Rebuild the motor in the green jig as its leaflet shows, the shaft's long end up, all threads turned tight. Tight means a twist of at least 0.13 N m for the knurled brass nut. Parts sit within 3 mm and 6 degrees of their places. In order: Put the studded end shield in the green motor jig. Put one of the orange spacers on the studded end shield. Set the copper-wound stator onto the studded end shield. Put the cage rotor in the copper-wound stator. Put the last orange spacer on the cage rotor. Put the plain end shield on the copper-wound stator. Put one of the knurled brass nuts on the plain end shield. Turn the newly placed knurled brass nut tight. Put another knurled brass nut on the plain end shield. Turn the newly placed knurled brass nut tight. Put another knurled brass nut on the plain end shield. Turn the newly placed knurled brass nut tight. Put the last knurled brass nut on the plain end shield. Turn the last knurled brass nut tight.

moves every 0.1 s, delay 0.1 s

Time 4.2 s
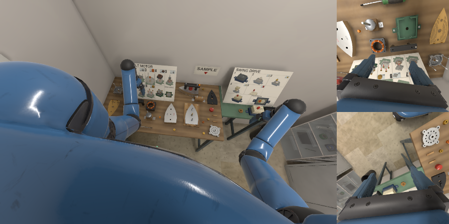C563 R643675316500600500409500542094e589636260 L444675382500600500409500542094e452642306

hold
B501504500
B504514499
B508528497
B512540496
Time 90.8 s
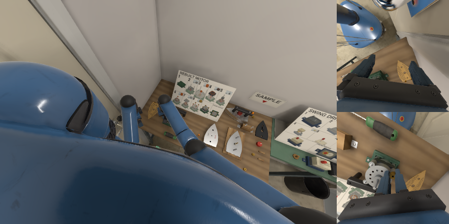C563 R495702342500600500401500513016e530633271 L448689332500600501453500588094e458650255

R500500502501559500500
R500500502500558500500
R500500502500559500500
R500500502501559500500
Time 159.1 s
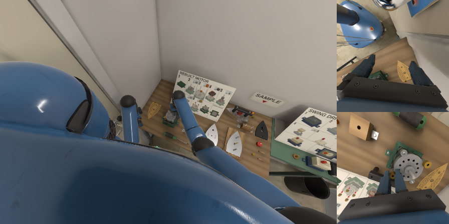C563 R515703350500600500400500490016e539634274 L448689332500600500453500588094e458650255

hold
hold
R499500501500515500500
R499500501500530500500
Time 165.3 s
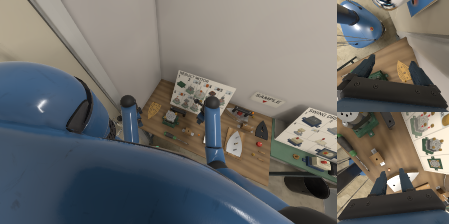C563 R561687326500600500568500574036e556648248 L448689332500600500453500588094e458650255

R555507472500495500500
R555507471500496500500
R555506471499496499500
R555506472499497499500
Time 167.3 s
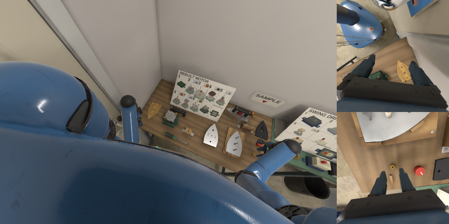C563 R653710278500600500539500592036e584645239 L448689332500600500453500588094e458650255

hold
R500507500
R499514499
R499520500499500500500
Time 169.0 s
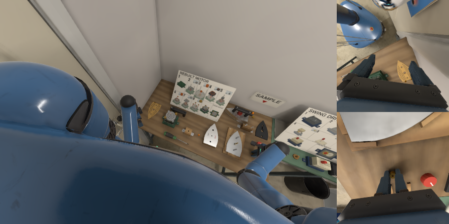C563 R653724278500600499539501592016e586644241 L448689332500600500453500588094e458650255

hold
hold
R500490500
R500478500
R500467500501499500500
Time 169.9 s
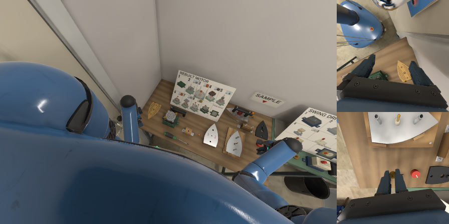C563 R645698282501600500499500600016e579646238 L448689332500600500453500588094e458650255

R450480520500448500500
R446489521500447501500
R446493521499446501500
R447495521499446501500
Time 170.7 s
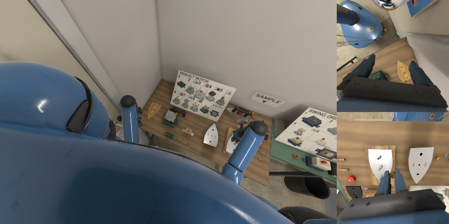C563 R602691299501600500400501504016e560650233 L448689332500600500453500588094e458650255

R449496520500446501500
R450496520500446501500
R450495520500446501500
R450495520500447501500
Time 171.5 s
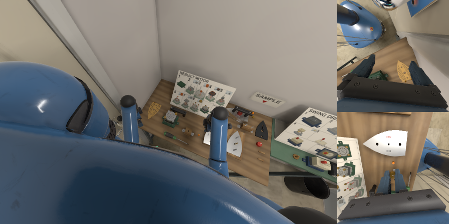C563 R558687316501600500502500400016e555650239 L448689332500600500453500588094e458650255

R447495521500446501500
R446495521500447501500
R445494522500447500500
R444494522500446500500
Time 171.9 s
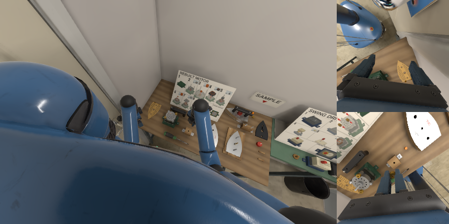C563 R534685325501600500574499433016e549647250 L448689332500600500453500588094e458650255

R443496522500446501500
R446506521500448501500
R453517519500452501500
R472526511501469501500
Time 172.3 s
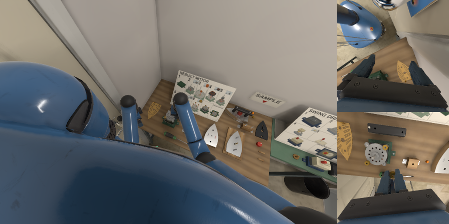C563 R512687334501600499600499505016e540641261 L448689332500600500453500588094e458650255

R490530504501487501500
R499525500501496501500
R501516499
R501509499500500500500
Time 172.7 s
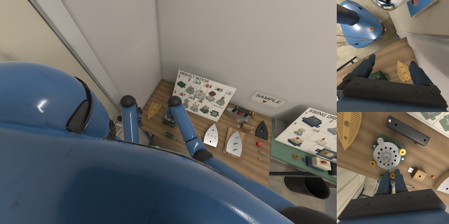C563 R509698335500600500599500517016e539641261 L448689332500600500453500588094e458650255

hold
hold
hold
R499501501
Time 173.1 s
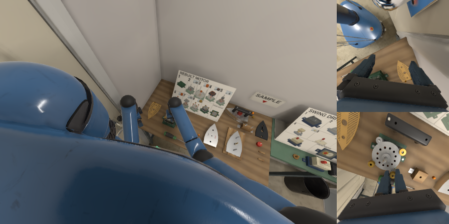C563 R509699335500600500599500517016e539641261 L448689332500600500453500588094e458650255

R499502501
R499503500
R499504500
R500504500499500501500
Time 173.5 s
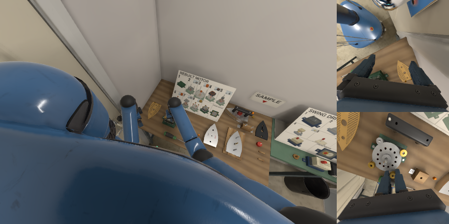C563 R509700336500600500599500517016e539641262 L448689332500600500453500588094e458650255

R500503500
R500503500500500500500
R500503500
hold
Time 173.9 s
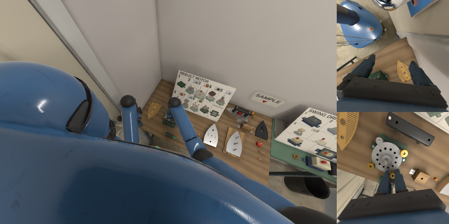C563 R509701336500600499599500517016e539641262 L448689332500600501453500588094e458650255

hold
hold
R500501501500525500504
R500501501500550500500
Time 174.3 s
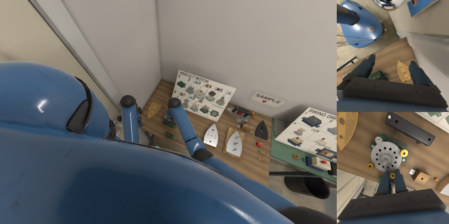C563 R509701336500600499600500502016e539641262 L448689332500600500453500588094e458650255

R500501501500558500500
R500501501500559500500
R500501501500559500500
R500501501500559500500
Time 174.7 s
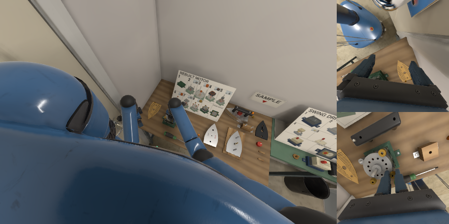C563 R509701336499600500564500423016e539641262 L448689332500600500453500588094e458650255

R499501501500559500500
R499501501500559500500
R499501501500559500500
R499501501500559500500
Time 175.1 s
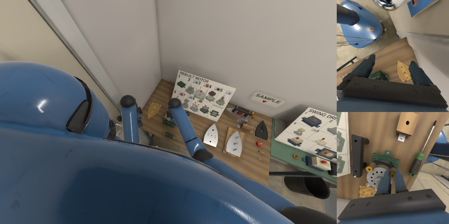C563 R509701336500600500469500405016e539641262 L448689332500600501453500588094e458650255

R499501501500560500500
R499501501500559500500
R499501501500559500500
R499501501500560500500
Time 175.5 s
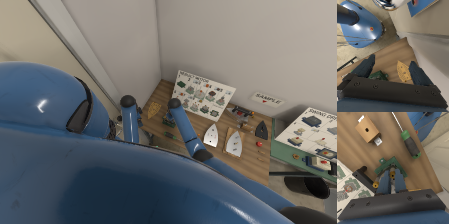C563 R509701336500600500411500454016e539641261 L448689332500600500453500588094e458650255

R499501501500560500500
R499501501500559500500
R499501501500559500500
R499501501500559500500
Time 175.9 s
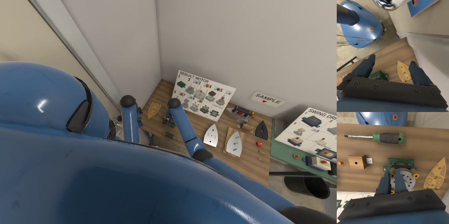C563 R509701336501600500409501541016e539641262 L448689332500600500453500588094e458650255

R499501501500559500500
R499501501500559500500
R500501501500560500500
R500501501500560500500
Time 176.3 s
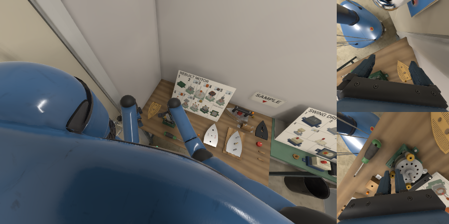C563 R509702336500600499476501597016e539641262 L448689332500600500453500588094e458650255

R500501501500559500500
R500501501500559500508
R500501501500559500500
R500501501500551500511
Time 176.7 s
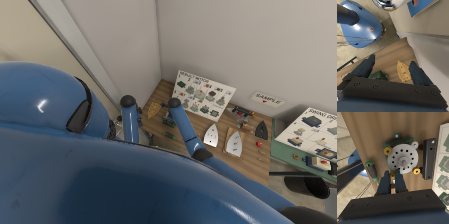C563 R509702336500600499561501579016e539641262 L448689332500600500453500588094e458650255

R500501501500510500500
R500500500500465500500
R500499499500445500500
R500499499500441500500
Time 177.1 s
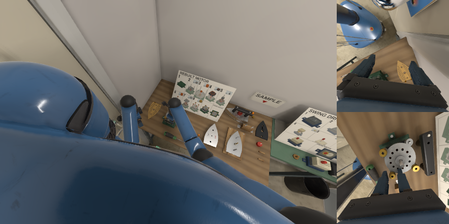C563 R509702336500600499536501593027e539641262 L448689332500600500453500588094e458650255

R500500499500441500500
R500500500500441500500
R500500500500442500500
R500500500500442500500
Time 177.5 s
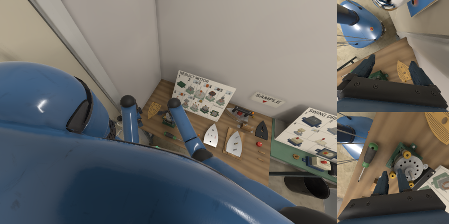C563 R509702336501600500449501586027e539641262 L448689332500600500453500588094e458650255

R500500500500441500500
R500499500500441500500
R500499500500442500500
R500500500500442500500
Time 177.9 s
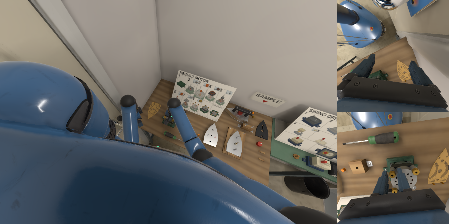C563 R509702336501600501400501503027e539641261 L448689332500600500453500588094e458650255

R500500500500441500500
R500500500500441500500
R500500500500442500500
R500500500500442500500
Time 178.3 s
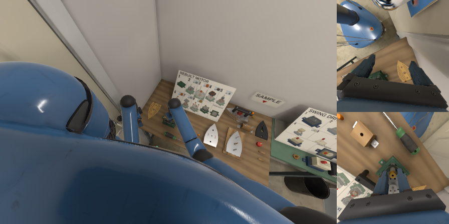C563 R509702336500600501428500431027e539641261 L448689332500600500453500588094e458650255

R500499500500441500500
R500499500500441500500
R500500500500441500500
R500500500500441500500
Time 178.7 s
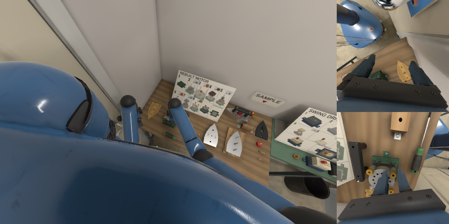C563 R509702336499600500509500400027e539641261 L448689332500600500453500588094e458650255

R500500500500442500500
R500500499501442500500
R500500499501441500500
R500499500500441500493
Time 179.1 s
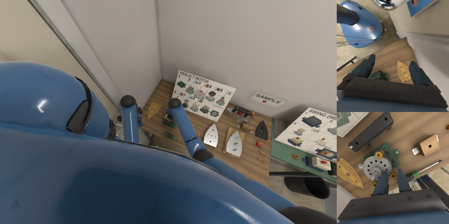C563 R509702335499600500584501445027e539641261 L448689332500600500453500588094e458650255

R500499500500441500500
R500500500500450500483
R500500500500491500500
R499500500500536500500
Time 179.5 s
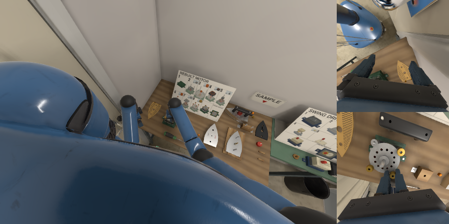C563 R509702336499600499600501499016e539641262 L448689332500600500453500588094e458650255

R499500500500555500500
R499500500500558500493
R499500500500559500500
R499500500500559500500
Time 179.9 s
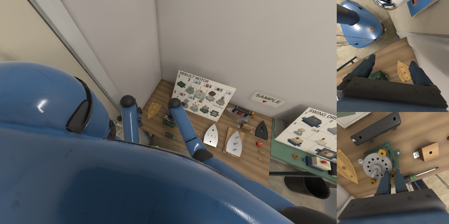C563 R509702336499600500564500423016e539641261 L448689332500600500453500588094e458650255

R499500501500559500500
R499500501500559500500
R499500501500559500500
R499500501500559500500
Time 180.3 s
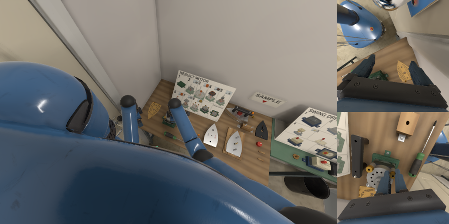C563 R509702336500600500480500402016e539641262 L448689332500600500453500588094e458650255

R499500501500559500500
R499500501500559500500
R499500501501559500500
R499500502501559500500
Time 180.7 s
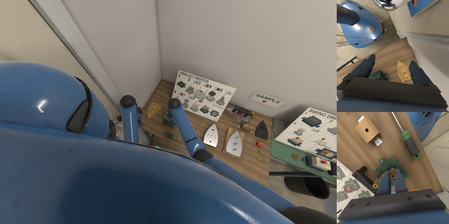C563 R509702335501600501406501465016e539641261 L448689332500600500453500588094e458650255

R499500502500559500500
R499500502500559500500
R500500502501559500500
R500500502501559500500
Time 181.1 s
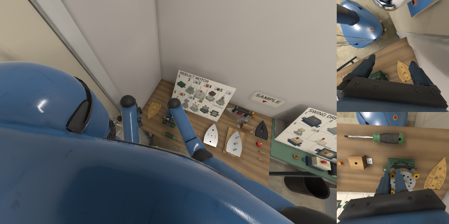C563 R509702336501600500409501541016e539641262 L448689332500600500453500588094e458650255

R500500501501560500500
R500500501501559500500
R500500501500559500500
R500500501500559500500
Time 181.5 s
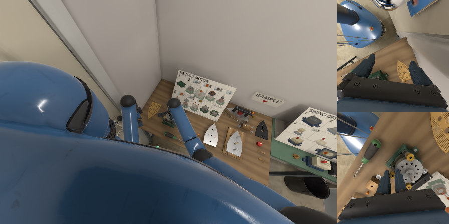C563 R509702335501600499476501597016e539641262 L448689332500600500453500588094e458650255

R500500501501559500500
R500500501501559500511
R500500501500558500500
R500500500500554500500
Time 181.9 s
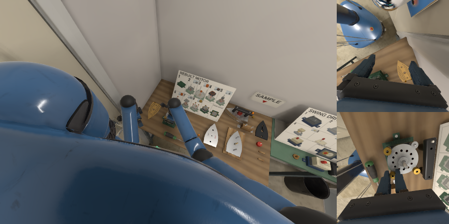C563 R509702336500600499561501579016e539641262 L448689332500600500453500588094e458650255

R500500500500534500500
R500500500
R500500500500502500500
hold
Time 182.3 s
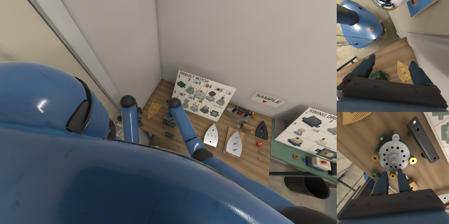C563 R509702336500600499582501557027e539641262 L448689332500600500453500588094e458650255

hold
hold
R500500500500474500500
R500500500500449500500
R500499500500442500500
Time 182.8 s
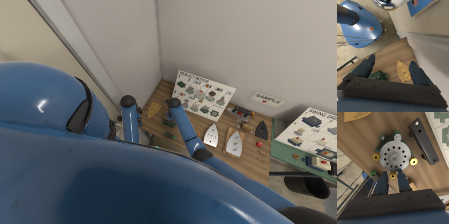C563 R509702336500600499564501577027e539641262 L448689332500600500453500588094e458650255

R500499500500442500500
R500500500500442500500
R500500500500442500500
R500500499500441500500
